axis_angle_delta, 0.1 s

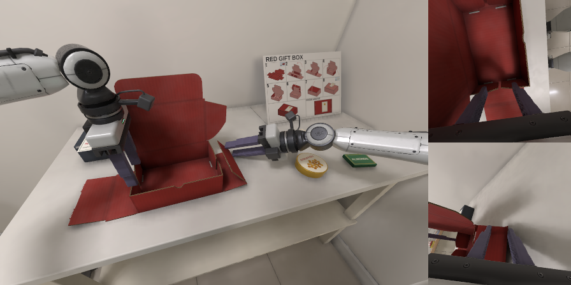R 539 -202 39, 56 68 -47, -1 -56 -83, 42. L 486 103 83, 2 0 -100, -100 2 -2, 64. Base. Head -16 39. Camera 151 -24 411, 75 -21 -63, -28 -96 0

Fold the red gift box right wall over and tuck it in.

right position: 0.0 1.5 0.8; rotation: -0.17 -0.58 -0.80 2.5
left position: -0.1 0.0 -1.2; rotation: -0.44 -0.79 0.43 0.4; gripper: 6.4
base: 0.0 0.0 0.0
